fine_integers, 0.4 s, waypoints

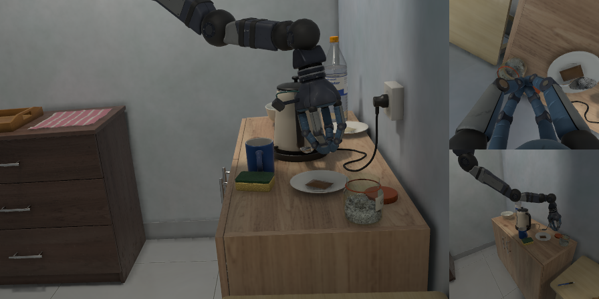R 361 475 155, 22 15 -96, -91 38 -15, 0, tips 0 -7 147, 9 0 147, -1 9 147, -9 1 147. Base. Camera 1363 372 497, -94 -12 -31, -9 99 -10
36116,47472,15451,-16158,23670,3,3,0,-667,14670,934,-20,14714,-77,936,14734,-945,131,14698,0,0,0

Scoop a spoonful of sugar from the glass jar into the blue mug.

36100,47437,15432,-16147,23661,28,0,0,1013,13577,-1536,3,13063,32,-1515,13070,1503,-26,13068,-8745,-6952,19
